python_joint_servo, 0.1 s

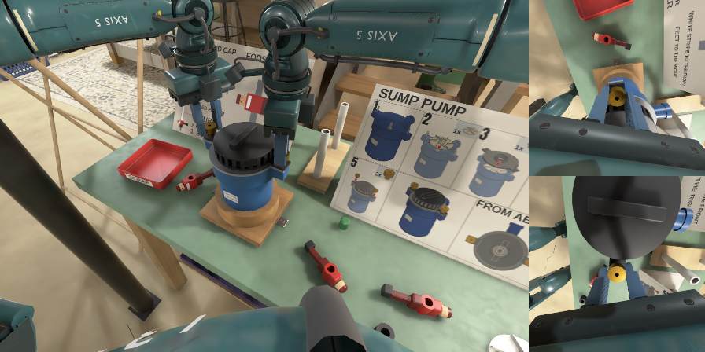R joints 106 2 -102 75 -72 83 -20, 467 57 215, 0 0 -100, 100 1 0, 26. L joints 105 39 -103 85 -78 88 93, 522 215 214, -1 0 -100, 75 -66 0, 26. Torso joints 394. Base. Head 11 46. Camera 108 16 523, 68 14 -72, 20 -98 0
right.servo_j([1.849, 0.030, -1.780, 1.307, -1.249, 1.457, -0.354])
right.gripper.move(0.026)
left.servo_j([1.833, 0.686, -1.798, 1.482, -1.357, 1.532, 1.615])
left.gripper.move(0.026)
torso.move(0.394)
base.move(0.000, 0.000, 0.000)
head.move(0.200, 0.798)

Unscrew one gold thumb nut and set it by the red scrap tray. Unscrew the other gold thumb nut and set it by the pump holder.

right.servo_j([1.851, 0.030, -1.781, 1.308, -1.247, 1.456, -0.337])
right.gripper.move(0.036)
left.servo_j([1.834, 0.681, -1.799, 1.481, -1.360, 1.538, 1.601])
left.gripper.move(0.041)
